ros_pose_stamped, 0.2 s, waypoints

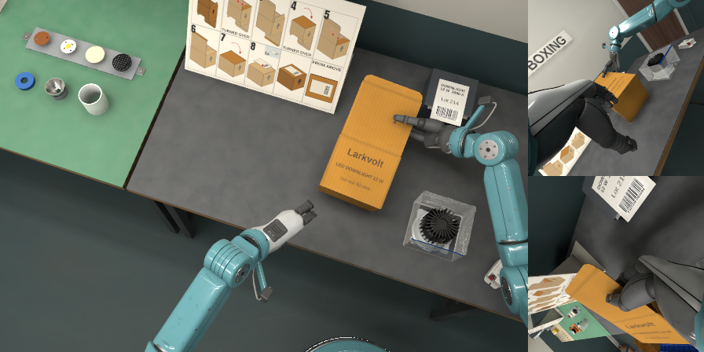R 660 -167 997, 59 80 -1, 14 -11 -98, 0, tips 15 39 124, 21 49 125, 5 50 125. L 466 118 984, 17 -28 -95, -47 82 -32, 78, tips 15 0 124, 21 -93 125, 4 -93 125. Base. Camera 226 233 2102, 31 -6 -95, -21 -98 0
right_pose: {position: {x: 0.6597, y: -0.1673, z: 0.9972}, orientation: {x: -0.691, y: 0.162, z: -0.278, w: 0.647}}
right_gripper: {position: 0.0000}
right_thumb: {thumb_x: 0.0151, thumb_y: 0.0388, thumb_z: 0.1237}
right_index: {index_x: 0.0208, index_y: 0.0488, index_z: 0.1250}
right_middle: {middle_x: 0.0048, middle_y: 0.0504, middle_z: 0.1248}
left_pose: {position: {x: 0.4665, y: 0.1184, z: 0.9836}, orientation: {x: -0.255, y: 0.953, z: -0.158, w: 0.047}}
left_gripper: {position: 0.0784}
left_thumb: {thumb_x: 0.0149, thumb_y: 0.0001, thumb_z: 0.1240}
left_index: {index_x: 0.0214, index_y: -0.0933, index_z: 0.1253}
left_middle: {middle_x: 0.0041, middle_y: -0.0933, middle_z: 0.1255}
base: {forward: 0.0000, left: 0.0000, turn_left: 0.000}

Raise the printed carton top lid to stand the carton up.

right_pose: {position: {x: 0.6421, y: -0.1533, z: 1.0302}, orientation: {x: -0.701, y: 0.103, z: -0.327, w: 0.626}}
right_thumb: {thumb_x: 0.0183, thumb_y: 0.0666, thumb_z: 0.1102}
right_index: {index_x: 0.0184, index_y: 0.0293, index_z: 0.1152}
right_middle: {middle_x: 0.0050, middle_y: 0.0387, middle_z: 0.1192}
left_pose: {position: {x: 0.4599, y: 0.1280, z: 0.9945}, orientation: {x: -0.235, y: 0.959, z: -0.151, w: 0.037}}
left_thumb: {thumb_x: 0.0150, thumb_y: 0.0000, thumb_z: 0.1241}
left_index: {index_x: 0.0214, index_y: -0.0934, index_z: 0.1253}
left_middle: {middle_x: 0.0041, middle_y: -0.0934, middle_z: 0.1255}
base: {forward: 0.0000, left: 0.0001, turn_left: 0.000}
